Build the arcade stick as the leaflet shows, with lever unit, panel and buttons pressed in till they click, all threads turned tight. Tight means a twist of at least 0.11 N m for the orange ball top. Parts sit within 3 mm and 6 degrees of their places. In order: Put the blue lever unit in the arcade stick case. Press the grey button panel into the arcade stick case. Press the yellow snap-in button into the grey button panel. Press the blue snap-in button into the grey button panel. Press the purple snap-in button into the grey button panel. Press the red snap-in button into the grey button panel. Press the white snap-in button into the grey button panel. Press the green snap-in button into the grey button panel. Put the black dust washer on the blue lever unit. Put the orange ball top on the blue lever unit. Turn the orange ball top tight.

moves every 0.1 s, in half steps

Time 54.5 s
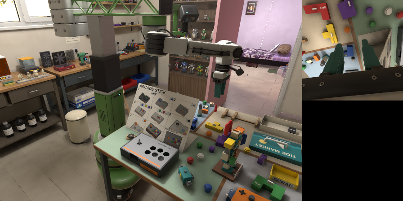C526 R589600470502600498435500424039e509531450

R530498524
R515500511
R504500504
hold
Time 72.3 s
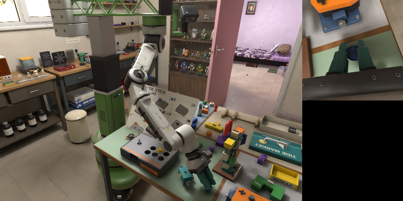C526 R561664384545577454429500430024e482574457

hold
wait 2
R500482500
R500460500
R500430500
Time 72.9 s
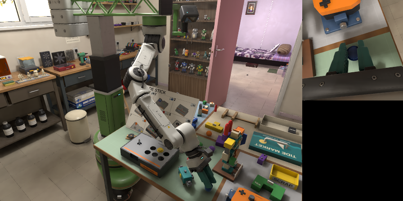C526 R561660384545577454429500430024e482570456

R496414502502502500500
R480408507500504500500
R459418517500504500500
R432444527500504500500
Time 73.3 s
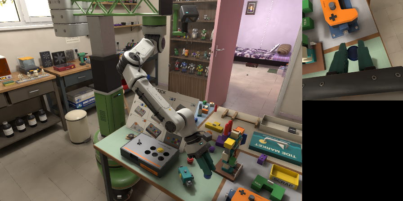C526 R557643385544576453427500432024e476552454

R412470536502504500500
R403488541502504500500
R403496543
R405500549500502500500e410498555
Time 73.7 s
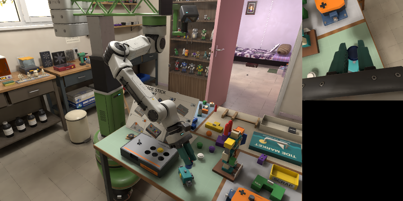C526 R537638393542577452425500434024e460544461

R408500555500504500500e410504561
R414500564500504500500
R425500573500504500500
R438502585502504500500
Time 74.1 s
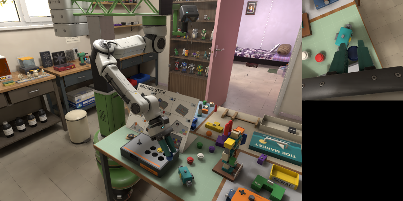C526 R520638406541576450423500436024e442544475

R448506592502504500500
R452514592500504500500
R456524589500504500500
R461530579
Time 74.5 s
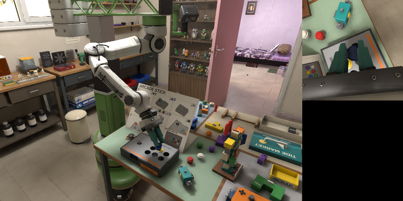C526 R509641425540576449421500438024e427551493

R469532566500502500500e470528560
R477526548500502500500e479522546
R486518531
R493510517
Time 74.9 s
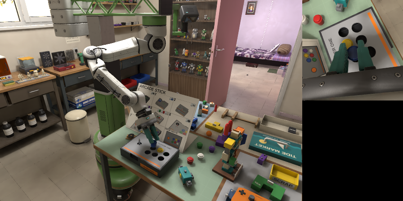C526 R504647436539576449421500439024e422557504

hold
hold
hold
R500510498502500502500
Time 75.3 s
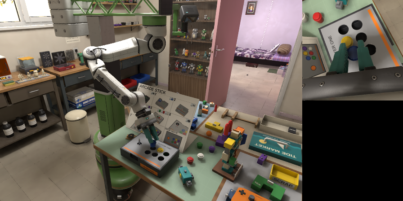C526 R504647437539577449421500439024e422557504

R500520498
R500522500
R500518500
R500514500
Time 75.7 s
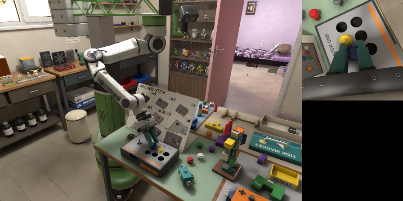C526 R504652436539577450421500439024e423560503

R500512500
R500508500
hold
hold
hold
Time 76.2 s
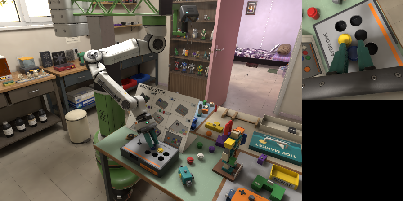C526 R504653436539577450421500439024e423561503

R500506500
R500512500
R500516500
R500514500
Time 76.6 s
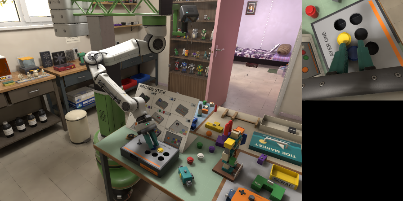C526 R504656436539577450421500439024e423563503

R500514500
R498514500
R498516500
R500518500
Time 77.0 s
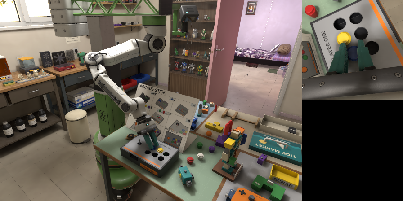C526 R504656436539577449421500439024e423564504

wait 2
R500512500
R500504500
R500500500
R500494500
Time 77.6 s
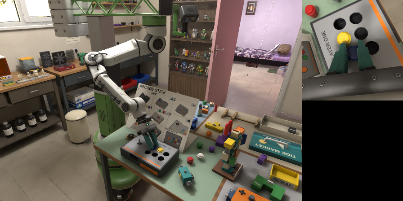C526 R504656436539577449421500439024e423564504

hold
hold
hold
R500496500
R500500500500502500510
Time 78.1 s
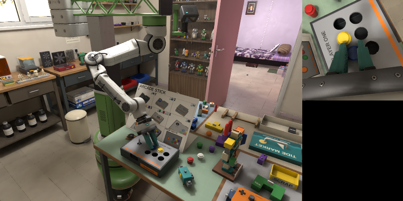C526 R504656436539577450421500439024e423564504

R500500500500502500507
hold
hold
hold
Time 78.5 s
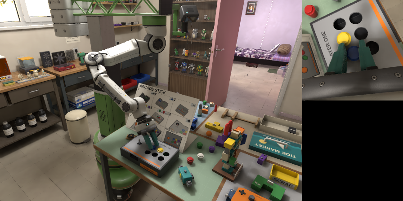C526 R504656436538577450420500439031e423564504

R500500500500500500500
hold
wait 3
Re496526524
Re495550544
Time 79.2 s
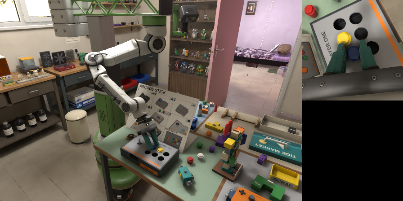C526 R504656436538577450420500439031e423566505

R498500500e498558550
Re502558550
R500500500e506560550
Re507542536
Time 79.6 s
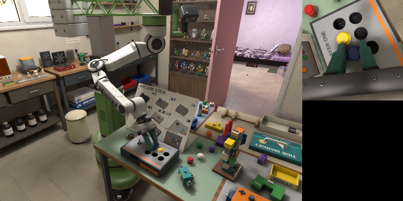C526 R504656436538577450420500439031e423578516

hold
hold
hold
hold
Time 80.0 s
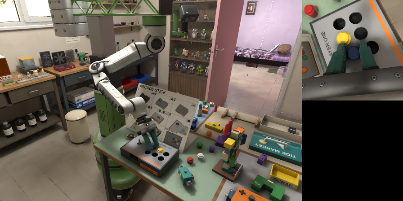C526 R504656436538577450420500439031e424580518

R500482500500498500500
R504462500500492500509
R525452486500480500500
R550454472500466500500
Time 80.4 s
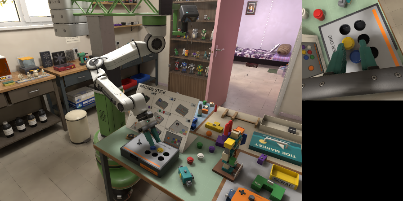C526 R507649435543577454427500432031e423574513

R573468455500460500500
R586484446500458500500e548470388
R594494443500456500500e559510406
R596498447500456500500
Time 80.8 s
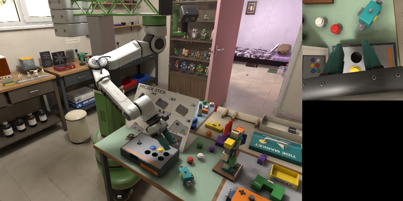C526 R525646424555578469451500413040e431567491

R599498457500456500500
R602500469500456500500
R605500487498458500500
R607500506498458500500
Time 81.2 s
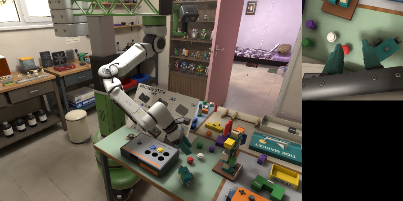C526 R547646419561578488481500402040e447575477

R605498533500456500500
R598498551500456500500
R589500568500458500500
R584500576500458500500
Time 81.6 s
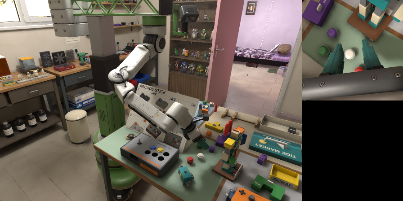C526 R567646430562578508512500401040e461578468

R578502583500456500500
R576506581500458500500
R565514570500462500500
R550522555500468500500
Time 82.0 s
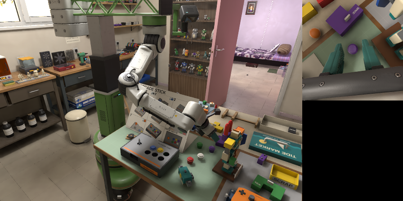C526 R581648445557578525540500408040e473580462

R528528532500476500500
R509530515500484500500
R500520504500492500500
hold
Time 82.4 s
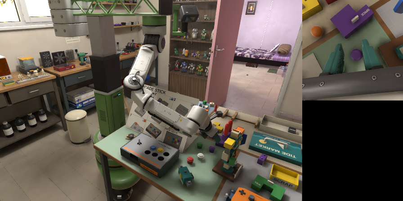C526 R584653448554578531549500413040e479584462

hold
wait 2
R498516496
R498532496
R498542498
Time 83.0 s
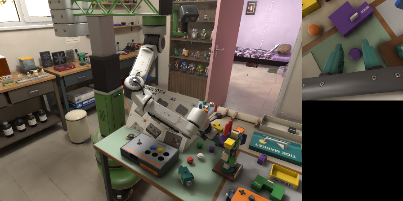C526 R583656448554578531549500413040e480586463

R498542498
R500536500
R500524500
R500512500
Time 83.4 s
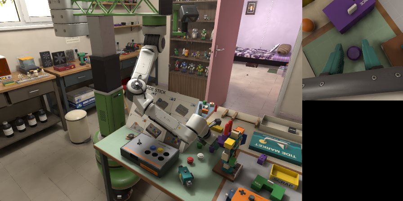C526 R583663448554578531549500413040e482590464

hold
hold
R500498500500500500461
hold
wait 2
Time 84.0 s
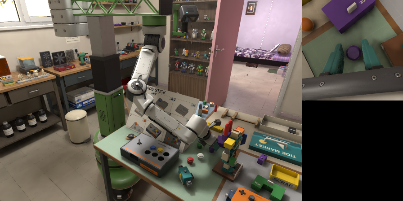C526 R583664447554578531549500413036e482590465

hold
hold
hold
hold
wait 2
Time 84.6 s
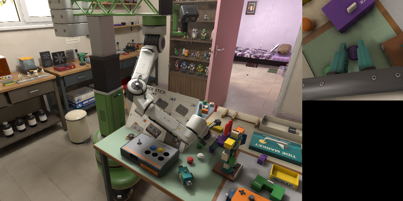C526 R583664447554578531549500413024e482590465

R500480500
R498456498500504500500
R487428485500524500500
R472414468500546500500
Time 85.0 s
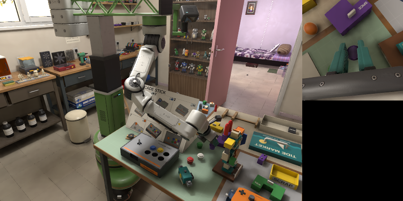C526 R582656446556579527543500410024e478585463

R452412451500560500500
R440424440500564498500
R427446429500566498500
R419466426502568500500
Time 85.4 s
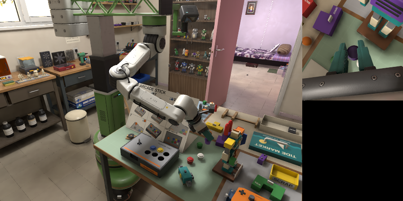C526 R570640434562578499499499400024e461571465

R405484433502568500500e437442522
R394494447500566500500e438450530
R386500472500566500500e428486553
R383502490500566500500e423514572
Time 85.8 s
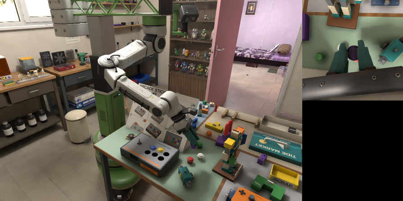C526 R549638423555578471453500412024e447562472

R380504503500568502500e424536586
R382504508500568502500
R396516509500564500500
R418530508500556500500
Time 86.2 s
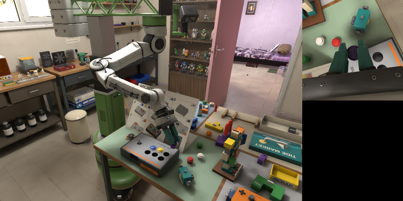C526 R525640425536578449418500442024e433571491

R452538503500542502500
R480536501502528502500
R496524500502514502500
hold
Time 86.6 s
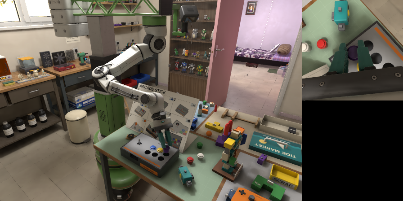C526 R519647425524578443408500462024e433582498

hold
R500500502500500500500
hold
hold
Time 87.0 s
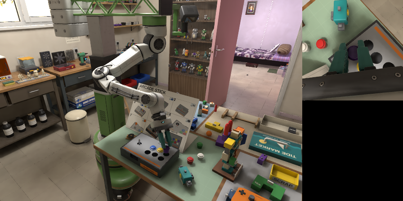C526 R519647425523578442407500462024e434583498

R502512500
R502522500
R502524500500500498500
R500516500
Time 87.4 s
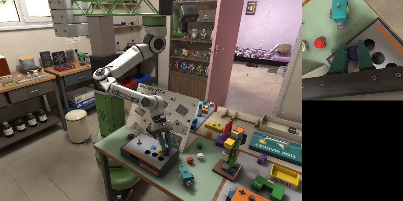C526 R519651425524578442407500462024e434585498

R500514500
R500512500
R500508500
hold
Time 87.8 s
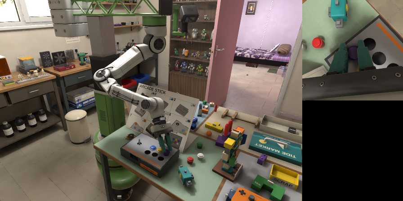C526 R519653425524578442407500462024e435586499

hold
hold
R500506502
R500512502
R500516500
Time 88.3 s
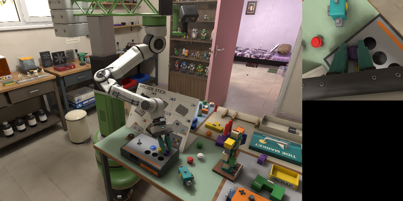C526 R519655425524578442408500462024e435587499

R500516500
R500514500
R500514500
R500518500
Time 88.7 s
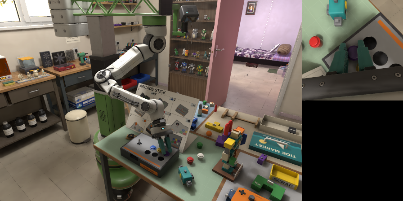C526 R519656425524578442408500462024e436588500

R500518500
R500520500
R500518500
R500512500
R500506500e501492490
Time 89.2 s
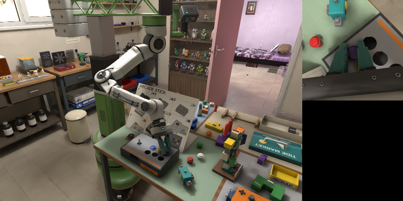C526 R519656425524577442408500462024e435588500

R500500500
R500496500
R500494500
hold
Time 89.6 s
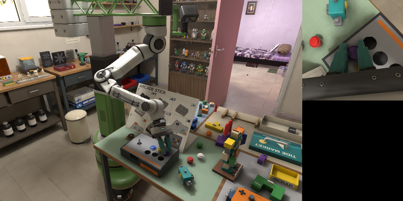C526 R519656425524578443407500462024e435587499

hold
R500496500
R500500500500500500510
R500500500500500500507
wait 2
